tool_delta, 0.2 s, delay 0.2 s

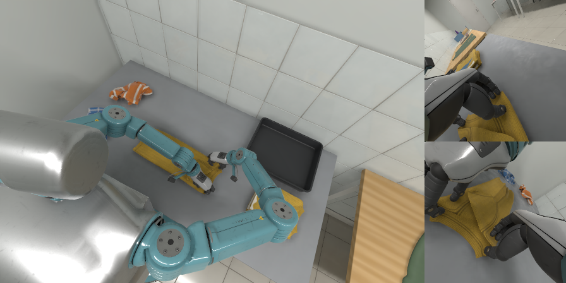R 86 892 349, 0 100 0, -87 0 50, 26, tips 15 26 124, 21 67 125, 4 68 125. L 20 891 234, 0 100 0, -87 0 50, 26, tips 15 -26 124, 21 -68 125, 4 -68 125. Base. Camera 1692, 6 88 47, 100 -7 0

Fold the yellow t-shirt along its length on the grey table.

R500500506t500500500i500500500m501500501 L500500506500500500501t500500500i500501500m500500500
